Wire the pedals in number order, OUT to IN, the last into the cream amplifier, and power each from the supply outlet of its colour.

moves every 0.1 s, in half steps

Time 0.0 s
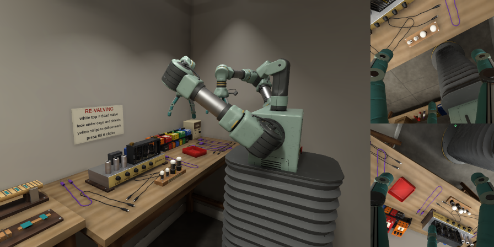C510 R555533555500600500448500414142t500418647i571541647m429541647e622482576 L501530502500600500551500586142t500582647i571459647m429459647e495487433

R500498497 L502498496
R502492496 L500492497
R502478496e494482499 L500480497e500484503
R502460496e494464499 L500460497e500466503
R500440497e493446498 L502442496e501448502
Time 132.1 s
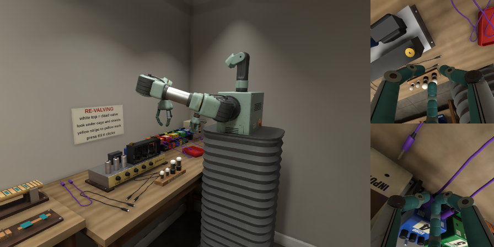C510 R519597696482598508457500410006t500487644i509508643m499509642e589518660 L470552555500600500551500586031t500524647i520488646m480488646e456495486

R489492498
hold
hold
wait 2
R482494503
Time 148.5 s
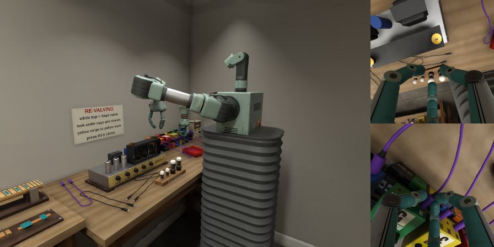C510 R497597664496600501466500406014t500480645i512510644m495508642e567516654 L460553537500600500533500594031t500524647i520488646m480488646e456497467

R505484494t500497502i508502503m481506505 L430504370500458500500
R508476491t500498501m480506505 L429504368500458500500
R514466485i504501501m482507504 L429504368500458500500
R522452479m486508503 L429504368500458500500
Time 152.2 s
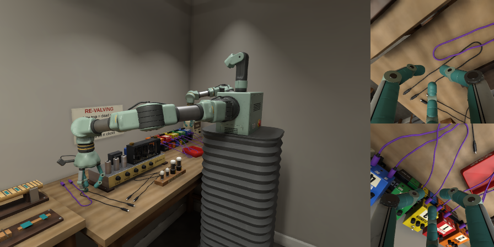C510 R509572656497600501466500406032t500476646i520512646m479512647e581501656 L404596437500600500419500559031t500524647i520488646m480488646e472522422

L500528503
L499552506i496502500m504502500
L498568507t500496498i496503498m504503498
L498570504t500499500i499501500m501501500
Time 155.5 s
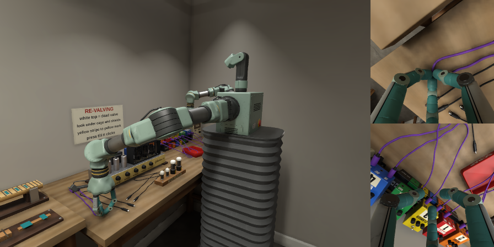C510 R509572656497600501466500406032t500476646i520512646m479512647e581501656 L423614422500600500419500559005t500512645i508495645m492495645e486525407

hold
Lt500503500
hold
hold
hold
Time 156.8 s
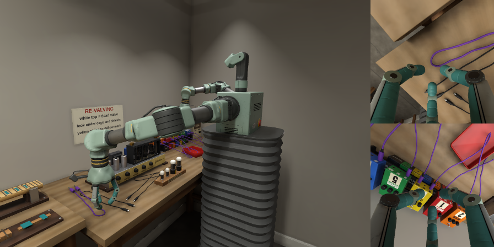C510 R494562641488599508448501415032t500476646i520512646m479512647e571495652 L424603423500600500418500557032t500524646i521488647m479488647e489524405

R426444421509530516500 L508406567500478500500
R434450432508526514500 L510404587500472500500
R450462447506520511500 L511402602500468500500
R465474464505514506500 L511402612500466500500
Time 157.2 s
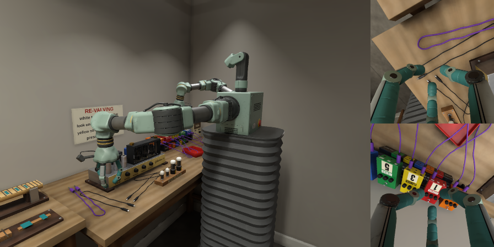C510 R483554630483597515436501423032t500476646i520512646m479512647e561491645 L425588437500600500410500544032t500524646i521488647m479488647e488522405

R483484480 L511402614502464499500
R494490492501504502500 L513404618502464499500
L513406618502462499500
L514410622502462499500
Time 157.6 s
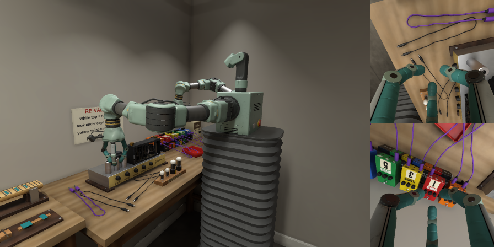C510 R481553628483597516434501425032t500476646i520512646m479512647e558489643 L426573456500600501403500524032t500524646i521488647m479488647e482520411

R504498499 L514416625503462500500e442468563
L513424628502462499500e437466572
L513432630500462500500e437462580
L514440635500462500500e436470588
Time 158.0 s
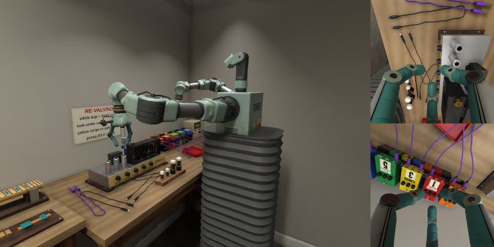C510 R481553628482597516434501425032t500476646i520512646m479512647e558489643 L427561477500600501400500503032t500524646i521488647m479488647e473515421

L514452639503462500500
L516462641503462500500
L515476644503464500500
L515486646503464500500
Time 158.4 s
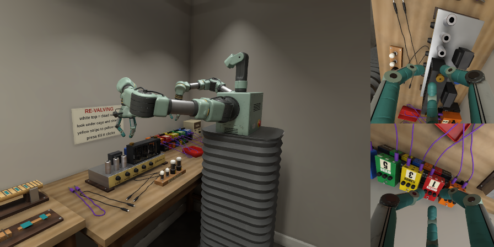C510 R481553628482597516434501425032t500476646i520512646m479512647e558489643 L429556500499600502402500482032t500524646i521488647m479488647e463512436

L516494648503464500500
L514496649503464500500
L517498650501464502500
L516498648501462502500
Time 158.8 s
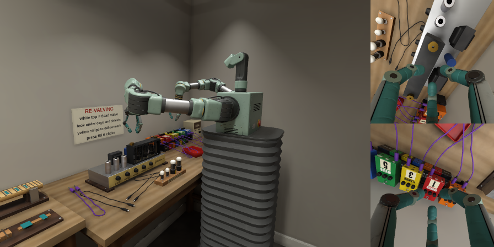C510 R481553628483597516434501425032t500476646i520512646m479512647e558489643 L431556524499600503407500462032t500524646i521488647m479488647e455512455

L517496650501462502500
L516496648503464500500
L516498648503464500500
L516498648501464502500
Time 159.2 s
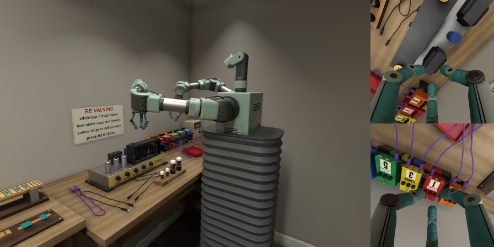C510 R481553628482597516434501425032t500476646i520512646m479512647e558489643 L432555549498600503417500444032t500524646i521488647m479488647e452512478

L516498648501464502500
L515496646501464502500
L514496635501466502500
L513496618501472502500
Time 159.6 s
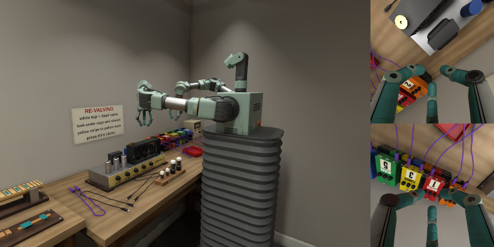C510 R481553628482597516434501425032t500476646i520512646m479512647e558489643 L434555572497600502430500429032t500524646i521488647m479488647e455511502

L510498587502478503500
L508498561502484503500
L504498532
hold
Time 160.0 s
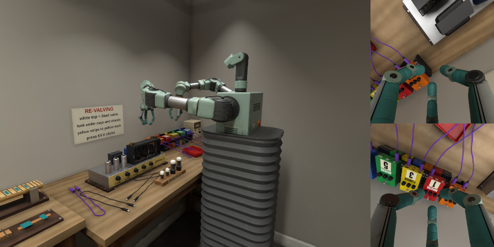C510 R481553629482597516434500425032t500476646i520512646m479512647e558489643 L435555583496600503437499423032t500524646i521488647m479488647e460510515

L501496502
hold
hold
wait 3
R500496497 L502500493
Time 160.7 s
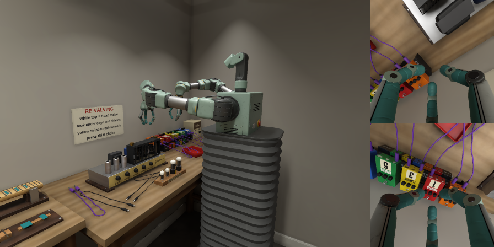C510 R481553628482597516434500425032t500476646i520512646m479512647e558489643 L435555583496600503437500423032t500524646i521488647m479488647e460510516

R499496496
hold
hold
hold
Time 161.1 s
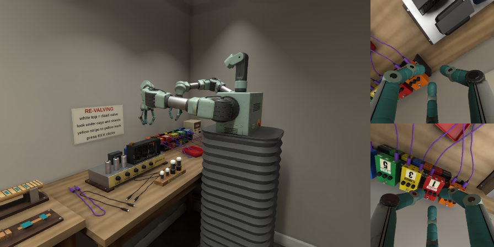C510 R481553628482597516434501425032t500476646i520512646m479512647e558489643 L435556583496600503437500423032t500524646i521488647m479488647e460510515

hold
B500501500
R503498498 B499506500
B499513500
B498521500
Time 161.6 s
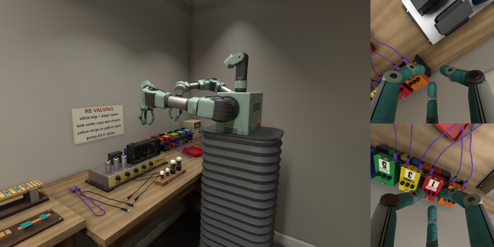C510 R481553627482597516434500425032t500476646i520512646m479512647e557489640 L434556582496600502437499423032t500524646i521488647m479488647e459510513

B497528500
B497535500
B496542500
B496548500
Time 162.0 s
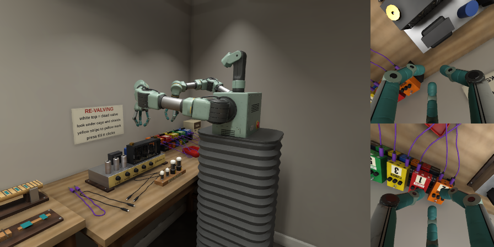C510 R473553613482597516434500425032t500476646i520512646m479512647e550489627 L427556568496600503437500423032t500524646i521488647m479488647e452510500

B495553499
B495557499
B494561500
B494564500
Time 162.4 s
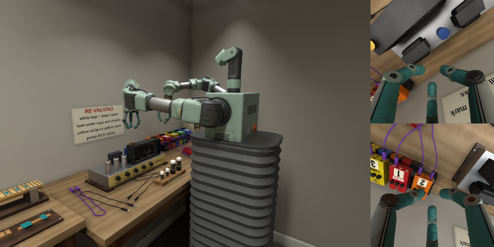C510 R463553592482597516434500425032t500476646i520512646m479512647e539489606 L416556547496600503437499423032t500524646i521488647m479488647e441510479

B494567500
B494569500
B493570500
B493570500
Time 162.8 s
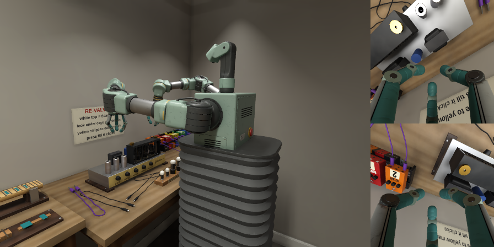C510 R449553566482597516434501425032t500476646i520512646m479512647e526489581 L402556521496600503437500423032t500524646i521488647m479488647e428510453

B493570500
B494568499
B494566499
B494563500
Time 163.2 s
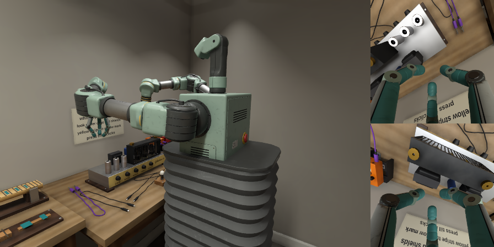C510 R435553540483597516434501425032t500476646i520512646m479512647e512489555 L389556495496600503436500423032t500524646i521488647m479488647e414510428

B494559500
B495554500
B496549500
B496543500
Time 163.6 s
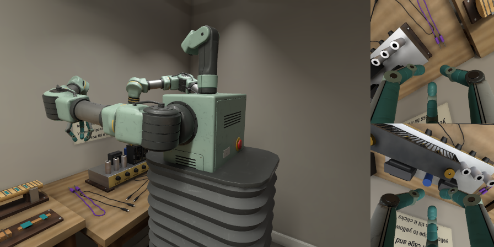C510 R424553519483597516434501425032t500476646i520512646m479512647e501489534 L377556474496600503436500423032t500524646i521488647m479488647e403510407

B497537499
B497530500
B498523500
B498516500
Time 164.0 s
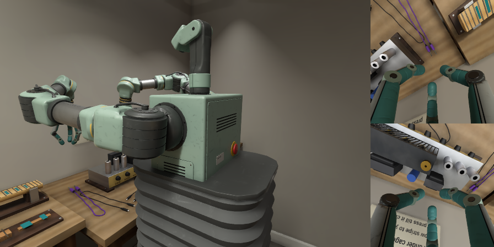C510 R418553507483597516434501425032t500476646i520512646m479512647e495489522 L371556462496600503436500423032t500524646i521488647m479488647e397510395

B499509500
hold
hold
hold
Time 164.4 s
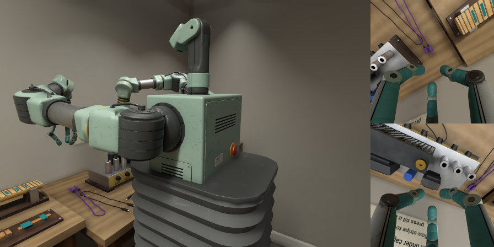C510 R417553505482597516434501425032t500476646i520512646m479512647e494489520 L370556460496600503436500423032t500524646i521488647m479488647e396510393

hold
hold
hold
R500496497 L502510496
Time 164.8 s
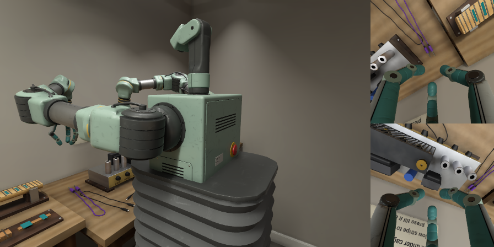C510 R417553506482597516434501425032t500476646i520512646m479512647e494489520 L370556460496600503436500423032t500524646i521488647m479488647e396510393

L502524499
R502496503 L501552502
L501576502
R501496502 L498602501
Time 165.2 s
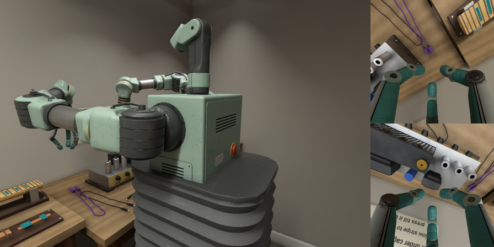C510 R417553506482597516434500425032t500476646i520512646m479512647e494489520 L370563461496600503436500423032t500524646i521488647m479488647e395515393

L498620501
R502496499501498502500 L500626503
L501624502
L501608502503498500500
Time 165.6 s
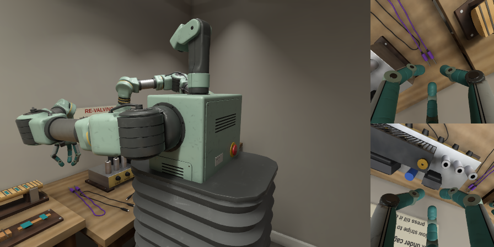C510 R417553506482597516434500425032t500476646i520512646m479512647e494489520 L370583462496600503436500423032t500524646i521488647m479488647e395528393

R502498499 L500588500
L502560499
L502538499
hold
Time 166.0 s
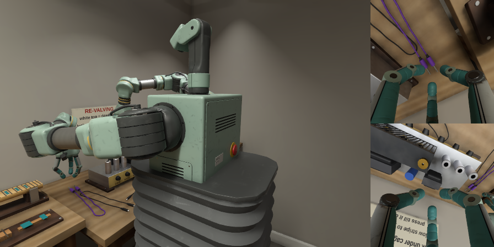C510 R417553506482597516434500425032t500476646i520512646m479512647e494489520 L370595462496600504437500422032t500524646i521488647m479488647e396536393

hold
hold
hold
L510504500500500497500t500504500i504498500m496498500
L518510501504502495500t500509500i508495500m492496500
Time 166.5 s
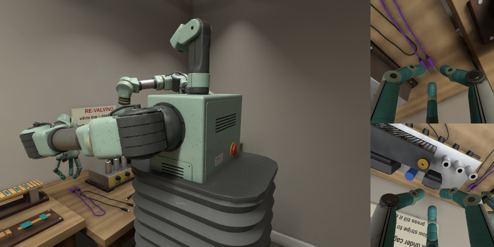C510 R417553506482597516434500425032t500476646i520512646m479512647e494489520 L370596462496600504437500422033t500525646i521488647m478487647e396537393

L534520505506502491500m493496500
L544526509509500488500
L551530512509500486500
L554532512511500484500
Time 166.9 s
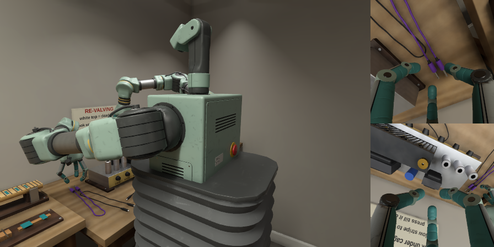C510 R417553506482597516434500425032t500476646i520512646m479512647e494489520 L376600464502600508437507423049t500533646i528484647m472484647e397541392

L548534511509500486500
L539536508508500487500
L526536505
L516536501
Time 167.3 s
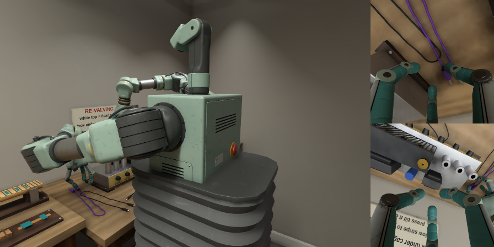C510 R417553506482597516434500425032t500476646i520512646m479512647e494489520 L383607466509599512438515423050t500533646i529483647m472484647e398547391

L507532500
L503528498
L503520498
L503512498
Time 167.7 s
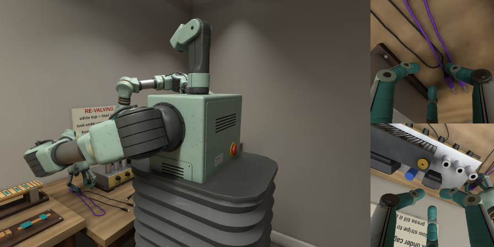C510 R417553506482597516434500425032t500476646i520512646m479512647e494489520 L383612466510599512438516423050t500533646i529483647m472484647e399550391

L507506502
L512502509
L520498517
L528498521
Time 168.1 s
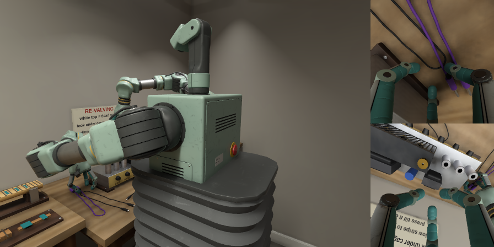C510 R417553506482597516434500425032t500476646i520512646m479512647e494489520 L384613468510599512438516423050t500533646i529483647m472484647e400551393

L531496522
L529496518
L520488510
L511480502t500496500i496502500m504501500
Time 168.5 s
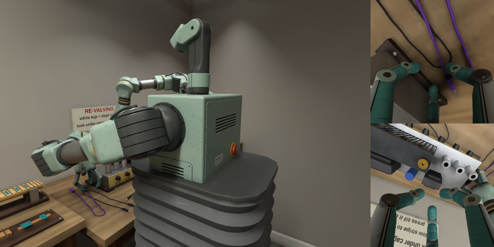C510 R417553506482597516434500425032t500476646i520512646m479512647e494489520 L388613471510599512438516423049t500533646i529483647m471487646e401551395

L504472499i495503499m505500500
L500466497t500496500i495503500e499490506
L492458493500500503500t500496500i495503500m504502500
L482452489498500504500t500496500m504502500
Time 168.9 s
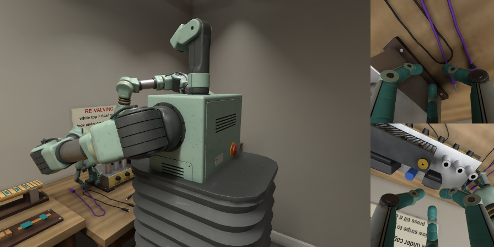C510 R417553507482597516434500425032t500476646i520512646m479512647e494489520 L389608471510599512438515423039t500528646i523486647m476487646e400549395

L467454482496500508500t500496500
L453460478494502509500t500492497i489507495m511506495
L444468472493502510500t500498500i499501500m501500500
L440470470491500512500t500493498i490506496m509505496
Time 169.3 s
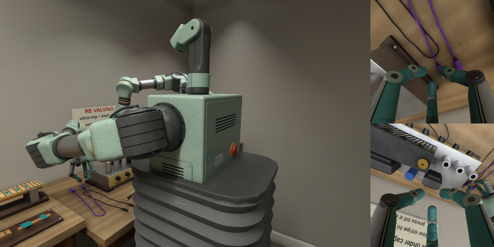C510 R417553506482597516434500425032t500476646i520512646m479512647e494489520 L382602468505599509437510423023t500522645i516491644m484491644e398543394

L440470470492500513500t500502502i505497502m496497502
L443470470492500513500m496498502
L451474474494500512500
L463480480494500509500i503498501
